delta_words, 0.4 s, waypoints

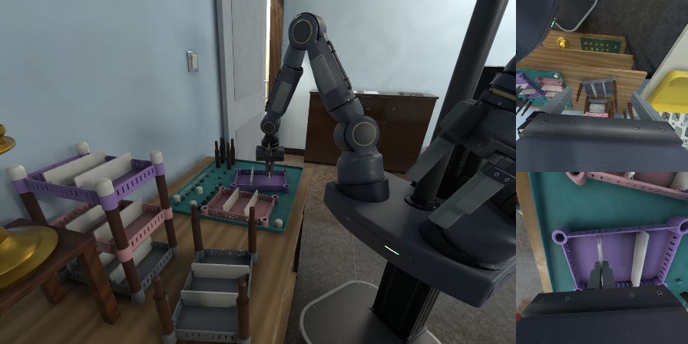R 50 450 919, 1 99 14, -100 0 4, 3. L 237 169 291, -39 91 12, -29 0 -96, 110. Base. Camera 1273, 0 43 90, 100 0 0

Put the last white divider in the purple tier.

R right 1 down 11 close 3 B500500500
